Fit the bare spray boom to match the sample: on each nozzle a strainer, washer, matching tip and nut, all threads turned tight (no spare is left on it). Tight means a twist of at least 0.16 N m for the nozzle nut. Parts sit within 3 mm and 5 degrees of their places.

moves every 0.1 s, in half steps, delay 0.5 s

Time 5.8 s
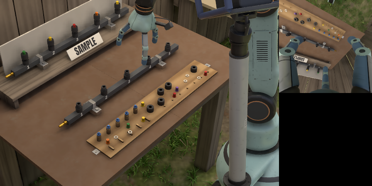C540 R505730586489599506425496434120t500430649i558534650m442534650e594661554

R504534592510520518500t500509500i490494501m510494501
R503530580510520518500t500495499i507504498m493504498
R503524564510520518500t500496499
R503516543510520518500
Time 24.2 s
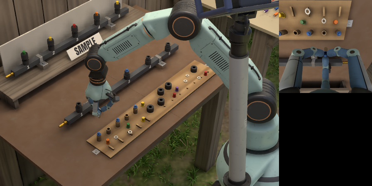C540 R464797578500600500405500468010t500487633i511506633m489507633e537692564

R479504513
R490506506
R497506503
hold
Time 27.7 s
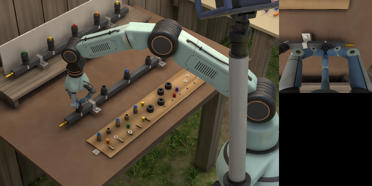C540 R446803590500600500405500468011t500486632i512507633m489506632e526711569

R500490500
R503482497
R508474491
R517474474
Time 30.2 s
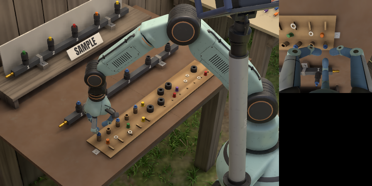C540 R468804560500600500405500468024t500480632i517510633m483510632e538689557

R501544502
R501536502
R500522500
R500510500
R500504500
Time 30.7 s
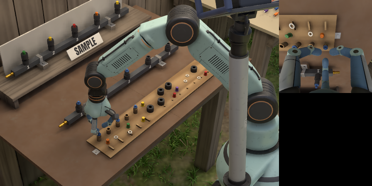C540 R468807560500600500405500468024t500480632i517510633m483510632e537691557

hold
hold
Rt500506500i495497500m504498500
hold
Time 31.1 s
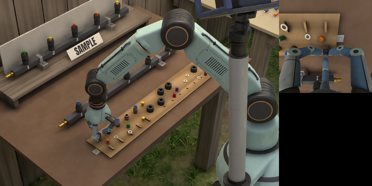C540 R468814560500600500405500468024t500480632i517510633m483510632e534694557

Rm504498500
Rt500504500i495497499m504498500
Rt500504500i495497500m504498500
Rt500504500m504498500
Rt500500499i498499498m502499498
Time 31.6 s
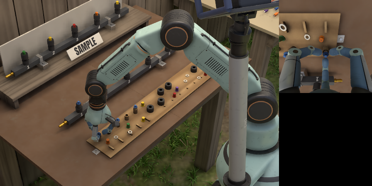C540 R468815560500600500405500468017t500484632i514508633m485508633e534695557

Rt500502498i496497496m505497496
Rt500502497
R500498500i496498497m504498497
R500492500
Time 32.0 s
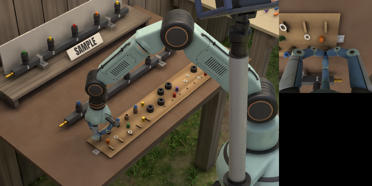C540 R468814560500600500405500468010t500488633i511507634m488507633e534694557

R500482500
R500474500
R500468500
R500468503
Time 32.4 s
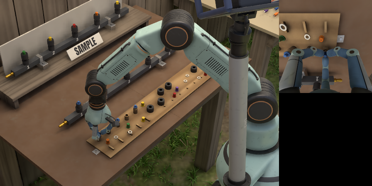C540 R468815560500600500405500468010t500487632i511506633m488507632e534694557

R499468517
R500466537
R503466564
R502466587
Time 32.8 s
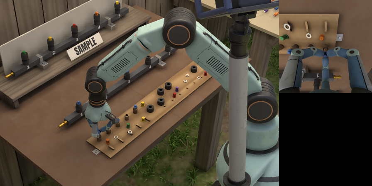C540 R468809560500600500405500468010t500487632i511506633m488507632e536692557

R501468601
R502472605
R502474605
R502476605
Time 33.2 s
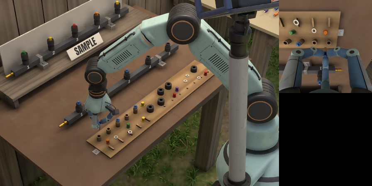C540 R469803565500600500405500468010t500487632i511506633m488507632e538690558

R501478601
R499480596
R502486581m503497497
R502492562
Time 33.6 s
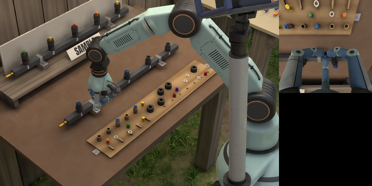C540 R469796590500600500405500468010t500487632i511506633m488507632e541690569

R500500540
R500508524
hold
R500504503
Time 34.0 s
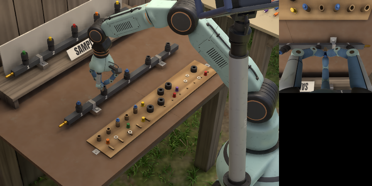C540 R470791610500600500405500468010t500487632i511506633m488507632e542693577

hold
hold
hold
hold
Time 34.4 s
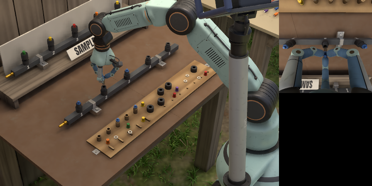C540 R470792616500600500405500468010t500487632i511506632m488507632e541696580

hold
R499510498
R499520498
R500522500
R500518500
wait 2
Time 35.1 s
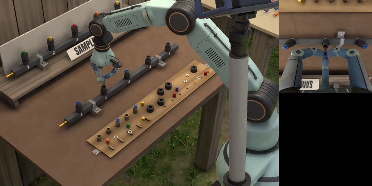C540 R470793616500600500405500468010t500487632i511506632m488507632e541696580

R500500500i497497497m503497498
hold
R500502500
R500514500
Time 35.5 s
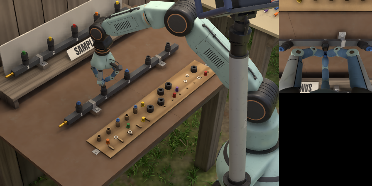C540 R470797616500600500405500468010t500487632i511506632m488507632e540697580

R500526500
R500528500
R500524500
R500514500
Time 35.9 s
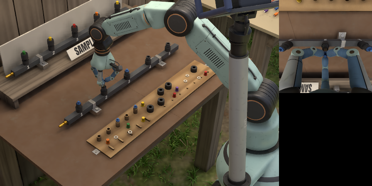C540 R470797616500600500405500468010t500487632i511506632m487506632e540697580

R500504500
hold
hold
Rt500502498i498498498m503499498
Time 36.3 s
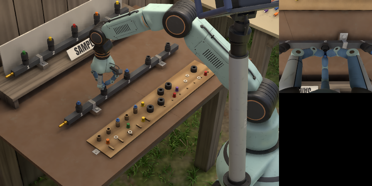C540 R470802616500600500405500468010t500487632i511506632m487506632e538700581

Rt500501500i499499500m501500500
Rt500499500i501501500m499501500
Rt500496500i503502500m497502500
Rt500494500i505503500m495503500
Ri505503500
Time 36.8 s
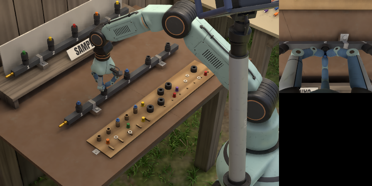C540 R470803616500600500405500468010t500487632i511506632m487506632e538700581

Rm498502500
Rt500498500i502502500
Rm500501500
R500494500
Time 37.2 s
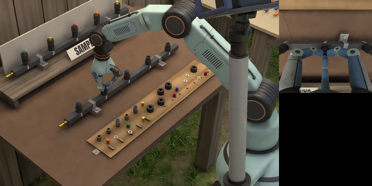C540 R470803616500600500405500468014t500485632i512507632m486507632e538700581

R502486499
R503476492
R508472482
R518478457
R530488434
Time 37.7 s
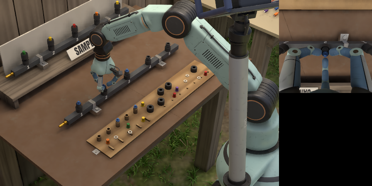C540 R470803616500600500405500468023t500480632i517510632m483509632e538700581

R537500417
R540510406
R540514406
R537516415
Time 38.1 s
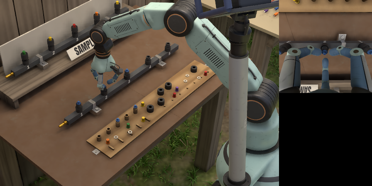C540 R471798613500600500405500468023t500480632i517510632m483510632e541694578

R531518430
R523518445
R515516466
R508514482
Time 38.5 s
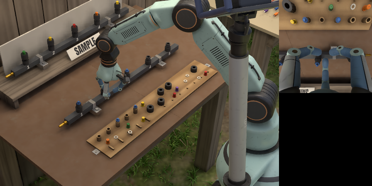C540 R479798595500600501405500468023t500480632i517510632m483510632e547685570

R502510493
R500506497
R500504500
hold
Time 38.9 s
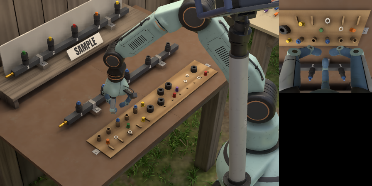C540 R485802581500600500405500468023t500480632i517510632m483510632e549682565

hold
hold
hold
R500514500
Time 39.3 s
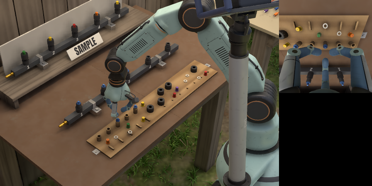C540 R485804579500600500405500468023t500480632i517510632m483510632e548683565

R498528501
R498538501
R498542501
R503536500
R500522500
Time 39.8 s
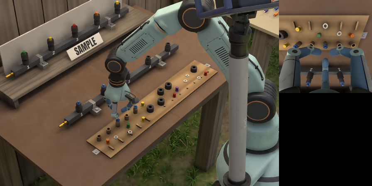C540 R485804579500600500405500468023t500480632i517510632m483510632e548683565

R500512500
hold
hold
hold
